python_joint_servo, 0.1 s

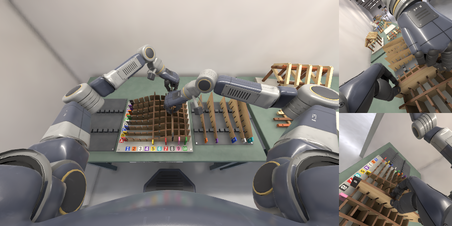R joints 38 82 -94 102 95 -51 -31, 424 -15 181, 10 1 -99, 2 100 1, 1, tips 15 38 124, 24 54 125, 7 55 125, -10 43 56, -22 41 51. L joints 14 75 -72 55 100 -74 -55, 558 -15 183, -4 -2 -100, 0 100 -2, 0, tips 15 -38 124, 16 -53 125, 6 -45 63, -10 -43 56, -22 -41 51. Torso joints 673. Base. Head 0 57. Camera 103 0 664, 54 0 -84, 0 -100 0
right.servo_j([0.667, 1.440, -1.648, 1.787, 1.650, -0.889, -0.539])
right.gripper.move(0.001)
right.move_thumb(0.015, 0.038, 0.124)
right.move_index(0.024, 0.054, 0.125)
right.move_middle(0.007, 0.055, 0.125)
right.move_ring(-0.010, 0.043, 0.056)
right.move_little(-0.022, 0.041, 0.051)
left.servo_j([0.251, 1.305, -1.261, 0.965, 1.739, -1.289, -0.963])
left.gripper.move(0.000)
left.move_thumb(0.015, -0.038, 0.124)
left.move_index(0.016, -0.053, 0.125)
left.move_middle(0.006, -0.045, 0.063)
left.move_ring(-0.010, -0.043, 0.056)
left.move_little(-0.022, -0.041, 0.051)
torso.move(0.673)
base.move(0.000, 0.000, 0.000)
head.move(0.001, 1.000)

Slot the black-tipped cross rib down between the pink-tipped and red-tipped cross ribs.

right.servo_j([0.666, 1.410, -1.696, 1.770, 1.623, -0.849, -0.560])
right.gripper.move(0.000)
right.move_thumb(0.018, 0.058, 0.117)
right.move_index(0.021, 0.043, 0.121)
right.move_middle(0.006, 0.045, 0.119)
right.move_ring(-0.011, 0.042, 0.056)
right.move_little(-0.021, 0.040, 0.052)
left.servo_j([0.243, 1.272, -1.272, 0.942, 1.726, -1.264, -0.994])
left.move_thumb(0.018, -0.058, 0.116)
left.move_index(0.020, -0.033, 0.117)
left.move_little(-0.021, -0.041, 0.051)
